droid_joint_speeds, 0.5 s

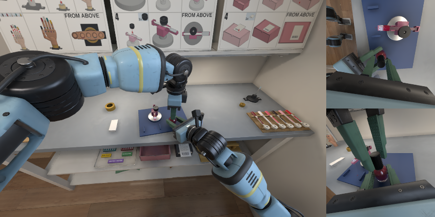R joints 52 21 -34 119 -164 48 15, 575 -54 811, 79 53 -30, 56 -83 0, 34. L joints 136 -4 -105 62 -72 82 144, 571 -56 857, 0 0 -100, 99 -14 0, 32. Torso joints 304. Base. Head -1 43. Camera 227 -2 1210, 73 -2 -68, -3 -100 0

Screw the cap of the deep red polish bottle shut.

[0.00, 0.00, 0.00, 0.00, 0.00, 0.00, 0.00, 0.82, 0.00, 0.00, 0.00, 0.01, 0.00, 0.00, 0.02, 0.92, 0.000, 0.000, 0.000, 0.000, 0.00, 0.00]
